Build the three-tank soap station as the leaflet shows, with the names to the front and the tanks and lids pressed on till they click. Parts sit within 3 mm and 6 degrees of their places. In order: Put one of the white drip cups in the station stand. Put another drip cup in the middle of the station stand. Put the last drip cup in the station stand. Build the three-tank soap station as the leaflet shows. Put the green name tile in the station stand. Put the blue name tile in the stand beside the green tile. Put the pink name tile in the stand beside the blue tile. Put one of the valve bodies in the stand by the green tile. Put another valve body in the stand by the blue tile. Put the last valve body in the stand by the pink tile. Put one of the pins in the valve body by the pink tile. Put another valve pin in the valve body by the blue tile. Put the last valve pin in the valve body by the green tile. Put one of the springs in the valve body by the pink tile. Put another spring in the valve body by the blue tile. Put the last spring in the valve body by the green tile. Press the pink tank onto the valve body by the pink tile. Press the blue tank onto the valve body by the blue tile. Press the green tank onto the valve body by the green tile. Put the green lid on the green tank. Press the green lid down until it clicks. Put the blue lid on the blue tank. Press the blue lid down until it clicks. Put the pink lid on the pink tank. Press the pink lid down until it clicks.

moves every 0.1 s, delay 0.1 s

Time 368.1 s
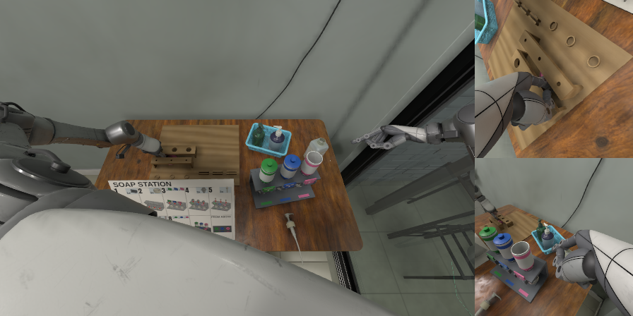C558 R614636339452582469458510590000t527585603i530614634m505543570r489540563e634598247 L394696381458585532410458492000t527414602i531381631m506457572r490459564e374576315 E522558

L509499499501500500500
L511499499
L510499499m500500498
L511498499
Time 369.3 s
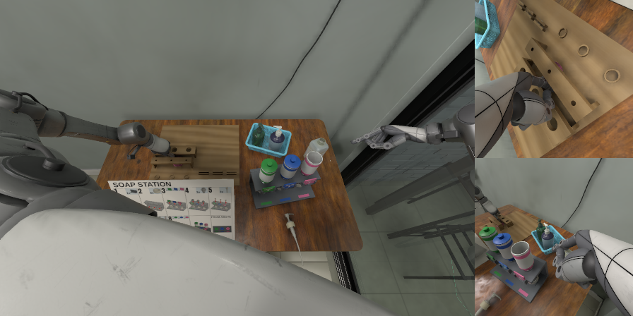C558 R614636338452582469458510590000t527585603i530614634m505543570r489540563e634598247 L404697381457584533410458492000t527414602i531381631m505456570r490459564e378574321 E522558

hold
L506499499
L511499499499500500500
L514498499
L513498499
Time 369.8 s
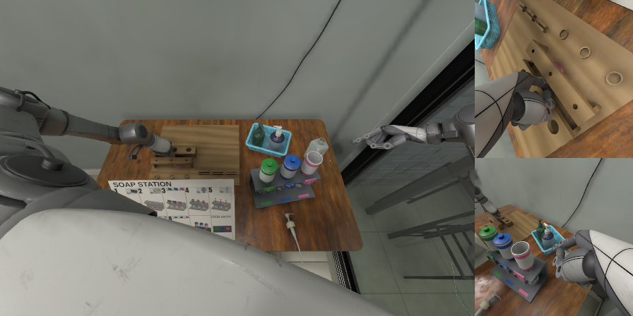C558 R614636338452582469458510590000t527585603i530614634m505543570r489540563e634598247 L406697381458585533410458492000t527414602i531381631m505456570r490459564e379573323 E522558

L512498499
L512499498
L512499499
L512499499
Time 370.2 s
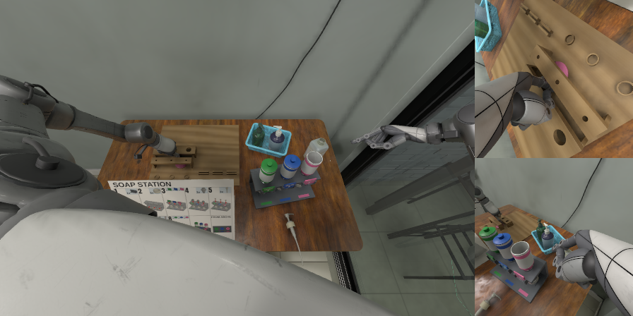C558 R614636338452582469458510590000t527585603i530614634m505543570r489540563e634598246 L411697381458585532410458492000t527414602i531381631m505456570r490459564e382571327 E522558

L511498499498500500500
L509498499495499500500
L506499500490498500500
L504500499486496500500e513506510
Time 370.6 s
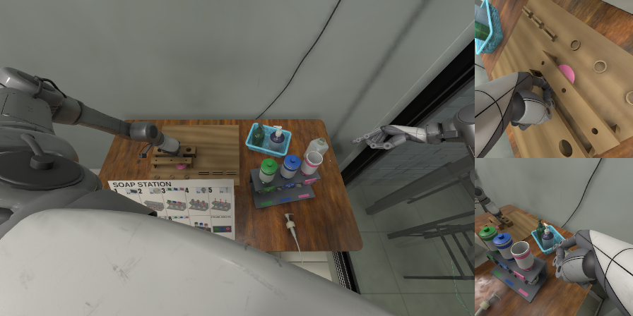C558 R614636338452582469458510590000t527585603i530614634m505543570r489540563e634598246 L416697381458586529410457493000t527414602i531381631m505456570r490459564e386570331 E522558

L504500499484494500500
L504500499483494500500
L503500497483494501500
L504500496483493501500
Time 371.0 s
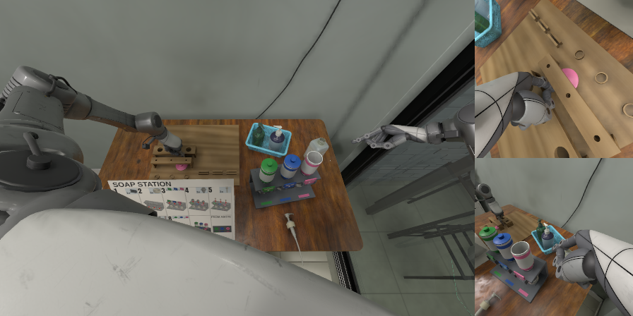C558 R614635338452582469458510590000t527585603i530614634m505543570r489540563e634598246 L417697380456590506410456497000t527414602i531381631m505456570r490459564e391572334 E522558

L503500496483493502500
L502500497483494503500
L503500497484494503500
L503501497484495503500
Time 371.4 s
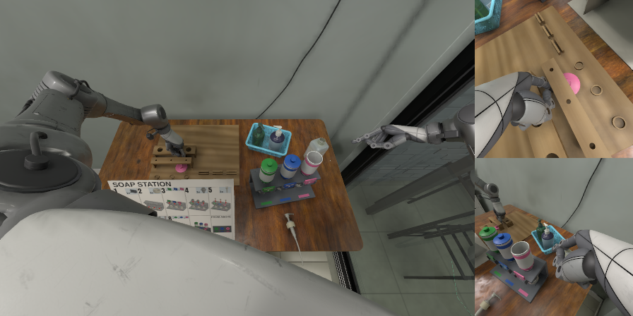C558 R614635338452582469458510590000t527585603i530614634m505543570r489540563e634598246 L418698377455587480411454500000t527414602i531381631m505456570r490459564e400578338 E522558

L501501497487497503500
L501500497491498502500
hold
hold
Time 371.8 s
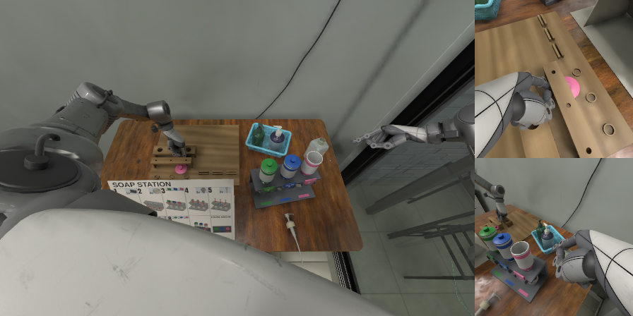C558 R614635338452582469458510590000t527585603i530614634m505543570r489540563e634598246 L419698376454580461413452504000t527414602i531381631m505456570r490459564e409587340 E522558

L500496499504501500500
L499494500508502499500
L498490501511503499500
L498488502512504498500
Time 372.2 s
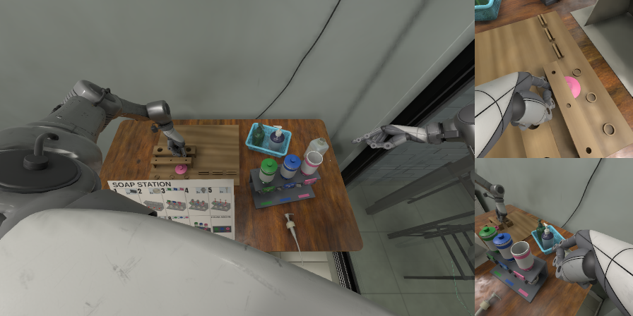C558 R614635338452582469458510590000t527585603i530614634m505543570r489540563e634598246 L419697376454581465413451503000t527414602i531381631m505456570r490459564e407583340 E522558

L499488502514505497500
L500490501516505497500
L500490500516505498500
L500489500514505498500
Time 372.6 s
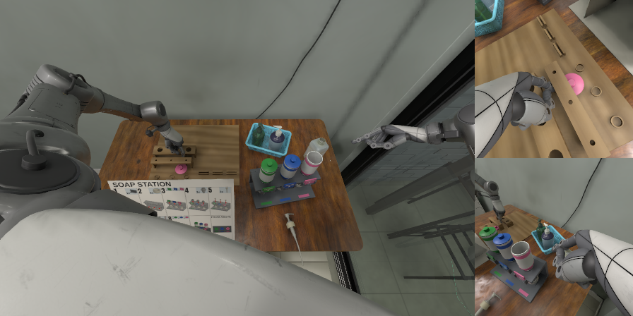C558 R614635338452582469458510590000t527585603i530614634m505543570r489540563e634598246 L418693378454588486411454499000t527414602i531381631m505456570r490459564e396573338 E522558

L500480499508503498500
L501472497503501498500
L507476489502502495500
L514487479504503490500
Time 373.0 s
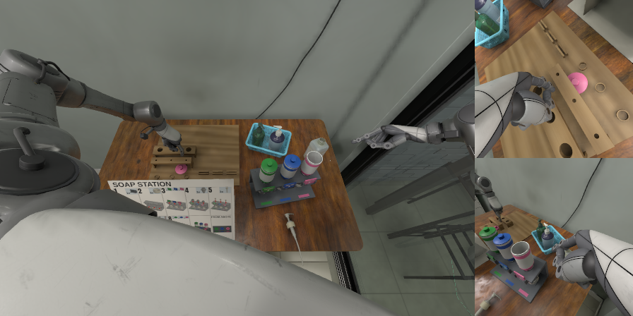C558 R614635338452582469458510590000t527585603i530614634m505543570r489540563e634598246 L419686379456590500410456497000t527414602i531381631m505456570r490459564e389563336 E522558

L518497470506503486500
L521503467507503484500
L522507466507504483500
L521508468507504484500
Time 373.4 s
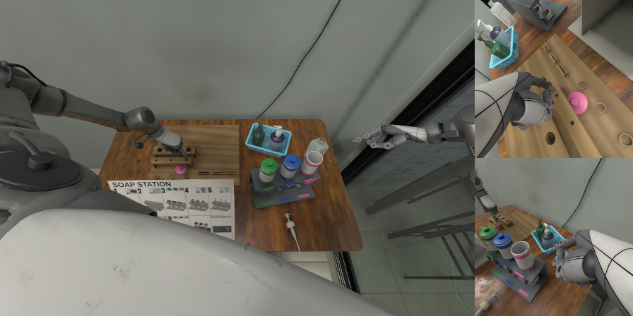C558 R614635338452582469458510590000t527585603i530614634m505543570r489540563e634598246 L427683369473596509404473498000t527414602i531381631m505456570r490459564e379562327 E522558

L516506473506503487500
L511504481505502490500
L506503489503501494500
hold
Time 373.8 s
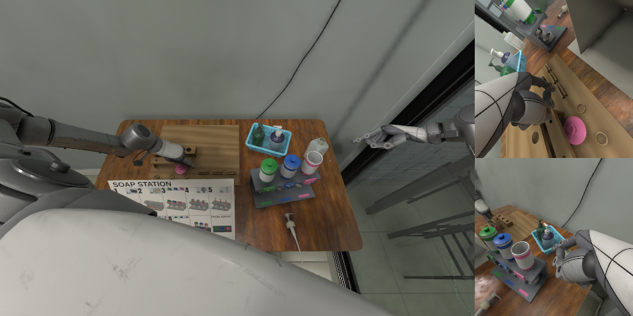C558 R614635339452582469458510590000t527585603i530614634m505543570r489540563e634598247 L434686359492598518400491501000t527414602i531381631m505456570r490459564e371572313 E522558

hold
hold
hold
hold
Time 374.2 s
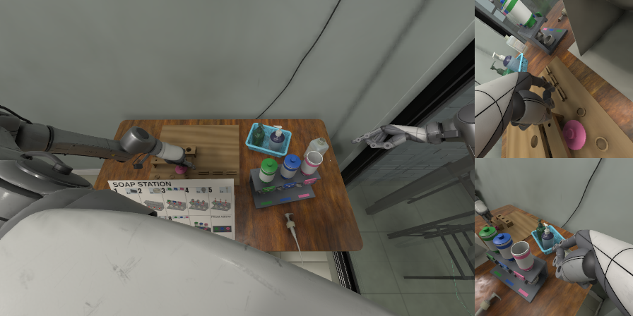C558 R614635339452582469458510590000t527585603i530614634m505543570r489540563e634598247 L435687358494598519400493502000t527414602i531381631m505456570r490459564e370573311 E522558

Lt499502502i499500500
Lt496515515i495502501m501500500
Lt489546532i490504503m501500502r500499502
Lt485575531i490506503m501498505r500499505
Lt486572518i491505502m500496508r500498507
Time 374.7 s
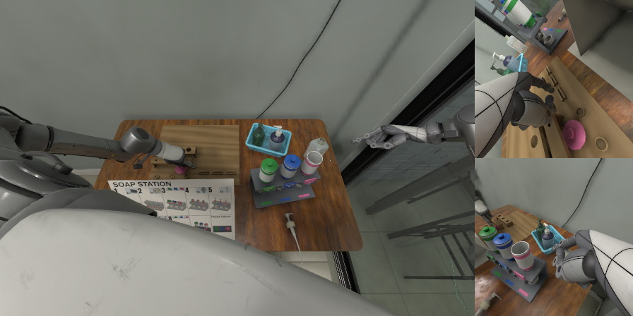C558 R614635339452582469458510590000t527585603i530614634m505543570r489540563e634598247 L435687358494598519400493502000t523429618i526382632m506457571r490459564e370573311 E522558

Lt491555501i494504501m500497507
Lt496529495m500498505
Lt498513497
hold
